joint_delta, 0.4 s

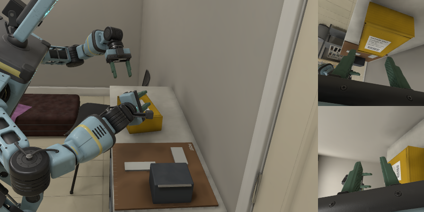R joints 97 56 -68 111 -58 10 25, 589 -116 199, 53 85 -1, 32 -21 -92, 36. L joints 86 53 -32 110 99 -83 -24, 513 211 168, 22 -68 -70, 95 30 1, 60. Torso joints 373. Base. Camera 467 -1239 717, 14 89 -43, 99 -12 8

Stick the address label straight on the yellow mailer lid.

done
